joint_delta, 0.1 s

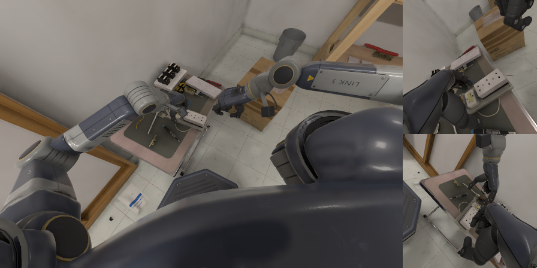R joints 86 104 -101 126 -65 40 147, 340 -203 643, 0 0 -100, 50 87 0, 12, tips 18 28 106, 17 66 108, 6 43 74, -10 41 66, -21 39 59. L joints 25 63 -82 106 46 -73 34, 439 -34 599, 0 0 -100, -73 68 0, 68, tips 15 -5 124, 24 -88 125, 7 -88 125, -10 -40 66, -21 -39 60. Torso joints 243. Camera 91 -20 1083, 42 -13 -90, -31 -95 0

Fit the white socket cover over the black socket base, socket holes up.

R500500500500500500500499t500499500i500500499m500500500r500500500l499500500 L592517515568564477451501t500500500i500501500m500500500r500500500l500500500
